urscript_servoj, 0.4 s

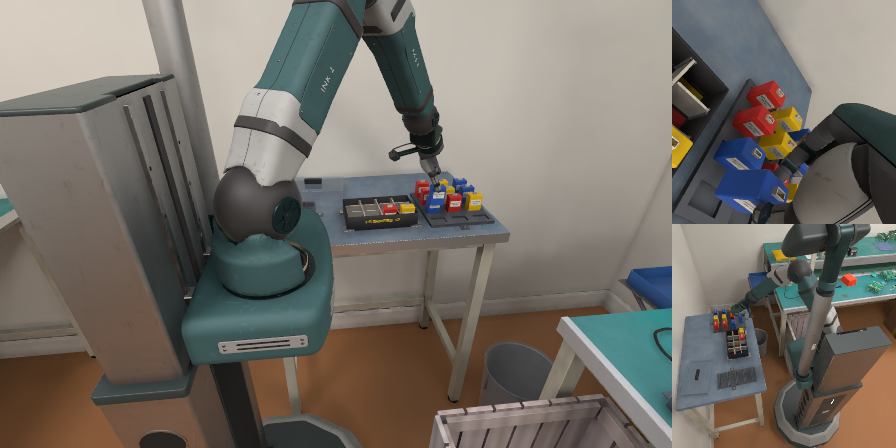R joints -47 32 108 0 -36, 469 428 115, 36 -14 -92, 26 97 -4, 13, tips 16 26 124, 16 64 125, 7 44 67. Torso joints 616. Base. Camera 136 -423 497, 5 87 -49, 100 -8 -3
servoj([-0.8204, 0.5553, 1.8812, 0.0035, -0.6313])
rq_move(221)
set_thumb([0.016, 0.026, 0.124])
set_index([0.016, 0.064, 0.125])
set_middle([0.007, 0.044, 0.067])
set_torso([0.616])
set_base([0.000, 0.000, 0.0000])

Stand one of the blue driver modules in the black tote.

servoj([-0.8371, 0.5305, 1.8855, 0.0298, -0.6289])
rq_move(255)
set_thumb([0.016, 0.032, 0.123])
set_index([0.016, 0.058, 0.124])
set_middle([0.007, 0.045, 0.064])
set_base([0.000, 0.000, -0.0001])
